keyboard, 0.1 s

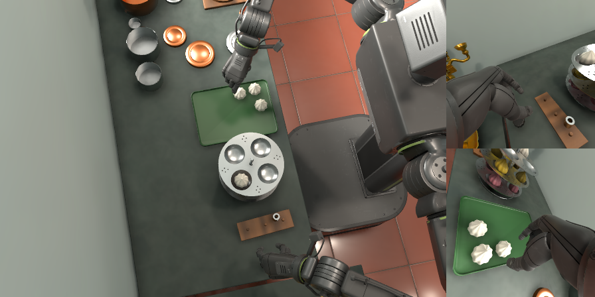R 45 1334 574, 0 100 0, -49 0 -87, 27, tips 13 12 105, 13 67 106, 5 37 62, -8 33 56, -18 33 50. L 115 1271 109, -9 88 46, 98 0 20, 17, tips 13 -19 105, 13 -60 105, 5 -37 62, -8 -34 55, -18 -33 50. Base. Camera 1402, 0 96 27, 100 0 0

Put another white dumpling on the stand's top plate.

-
